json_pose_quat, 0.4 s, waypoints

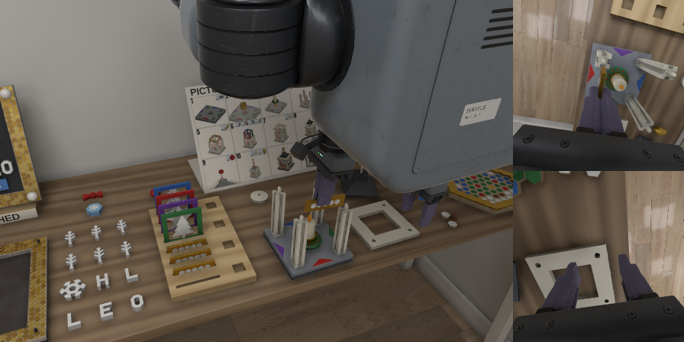R 240 -289 66, 0 0 -100, -100 1 0, 56. L 237 -4 198, 0 9 -100, 100 -1 0, 5. Base. Camera -377 420 749, 76 -34 -55, -40 -92 2
{"right": {"position": [0.240, -0.289, 0.066], "rotation": [0.001, -0.703, 0.712, 0.000], "gripper": 0.056}, "left": {"position": [0.237, -0.004, 0.198], "rotation": [0.031, -0.710, -0.703, -0.032], "gripper": 0.005}, "base": [0.000, 0.000, 0.000]}

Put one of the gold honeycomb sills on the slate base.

{"left": {"position": [0.237, -0.003, 0.108], "rotation": [0.001, -0.712, -0.703, -0.001], "gripper": 0.000}}
